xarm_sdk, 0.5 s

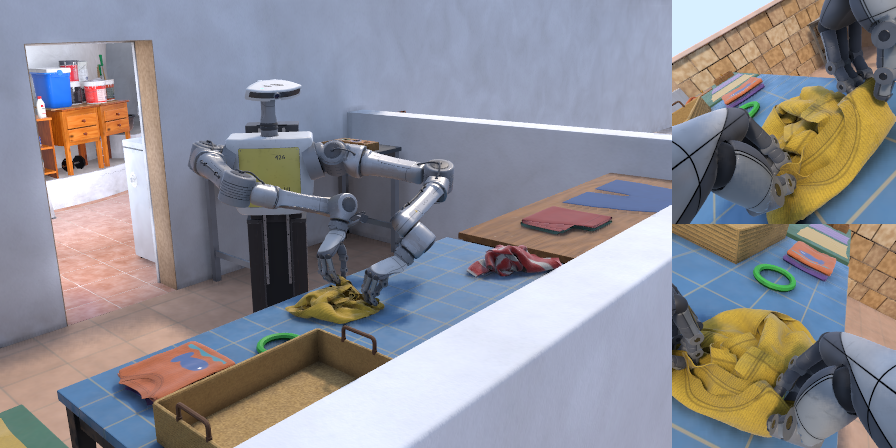R 486 235 63, 7 23 -97, 69 -72 -12, 15, tips 16 35 134, 25 66 135, 6 66 136, -11 66 131. L 591 329 31, -1 -24 -97, -47 86 -21, 0, tips 19 -52 130, 23 -64 136, 6 -59 135, -11 -54 132. Base. Camera 2447 198 810, -96 2 -28, 2 100 -3
right.set_servo_cartesian([486.2, 235.0, 62.6, -172.8, -12.1, 42.4])
right.set_gripper_position(119)
right.move_thumb(16.0, 35.1, 134.3)
right.move_index(25.0, 65.8, 135.5)
right.move_middle(6.2, 65.8, 135.6)
right.move_ring(-11.2, 66.5, 131.4)
left.set_servo_cartesian([591.1, 329.2, 30.7, -167.8, -7.2, -152.8])
left.set_gripper_position(0)
left.move_thumb(19.1, -51.6, 130.4)
left.move_index(23.4, -63.6, 136.3)
left.move_middle(6.3, -59.4, 134.9)
left.move_ring(-11.1, -54.3, 131.6)
base.move(0.0, 0.0, 0.0)

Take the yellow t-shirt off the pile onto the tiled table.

right.set_servo_cartesian([486.2, 235.1, 62.5, -172.8, -12.1, 42.4])
right.set_gripper_position(3)
right.move_thumb(17.6, 42.5, 134.3)
right.move_index(25.0, 55.2, 135.6)
right.move_middle(6.2, 54.2, 135.8)
right.move_ring(-11.1, 56.7, 131.5)
left.set_servo_cartesian([591.2, 329.0, 30.5, -167.7, -7.2, -152.8])
left.move_thumb(21.1, -76.6, 116.3)
left.move_index(21.5, -39.1, 125.0)
left.move_middle(6.0, -49.0, 129.7)
left.move_ring(-11.1, -54.4, 131.6)
base.move(0.0, -0.1, 0.0)
